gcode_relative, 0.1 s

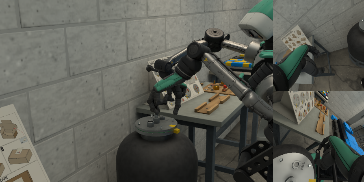R 467 -87 110, 0 -1 -100, -34 -94 1, 7, tips 18 31 107, 18 61 108, 6 45 63, -10 43 56, -22 42 51. L 339 400 231, 0 -1 -100, -99 -17 1, 44, tips 15 -17 125, 24 -76 125, 6 -77 125, -10 -40 66, -22 -39 60. Base. Camera -1 1351 567, 41 -88 -26, -91 -42 -3

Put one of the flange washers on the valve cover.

T1 G91 G1 X0.0 Y0.0 Z0.0 A0.0 B0.0 C0.0 S0.0
T2 G91 G1 X0.0 Y0.0 Z0.0 A0.0 B0.0 C0.0 S44.1
M100 (base) 1.4 19.0 0.7
